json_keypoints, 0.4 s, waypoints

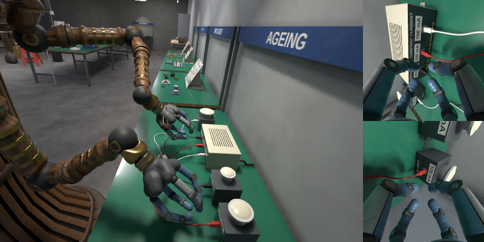R 630 -477 123, 64 -49 -59, 19 -64 75, 37, tips 0 -29 179, 28 0 178, 0 28 178, -28 0 179. L 742 -83 127, 74 -11 -66, -56 -63 -53, 37, tips 0 29 179, 29 0 179, 0 -27 178, -28 0 178. Camera 468 -770 586, 29 83 -48, 95 -29 8
{"right": {"points": [553.0, -417.6, 193.5, 624.8, -458.7, 102.0, 635.8, -494.7, 144.4], "thumb": [0.0, -28.7, 178.9], "index": [27.5, -0.1, 178.2], "middle": [-0.2, 27.6, 178.4], "ring": [-28.1, 0.4, 178.7]}, "left": {"points": [652.5, -69.5, 206.4, 725.6, -100.9, 112.2, 757.6, -64.9, 142.1], "thumb": [0.0, 28.7, 178.9], "index": [28.5, 0.2, 178.6], "middle": [-0.4, -27.5, 178.4], "ring": [-28.0, -0.1, 178.4]}}

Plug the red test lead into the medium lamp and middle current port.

{"right": {"points": [518.5, -415.0, 222.5, 589.3, -455.6, 129.9, 600.7, -492.3, 172.6], "thumb": [0.0, -28.6, 178.9], "index": [28.1, 0.0, 178.4], "middle": [-0.1, 28.8, 178.5], "ring": [-29.1, 0.5, 178.7]}, "left": {"points": [622.1, -52.2, 235.2, 694.8, -83.1, 140.4, 727.2, -47.0, 170.8], "thumb": [0.0, 28.6, 178.9], "index": [29.0, 0.0, 179.1], "middle": [-0.4, -28.7, 179.0], "ring": [-28.3, 0.1, 178.4]}}
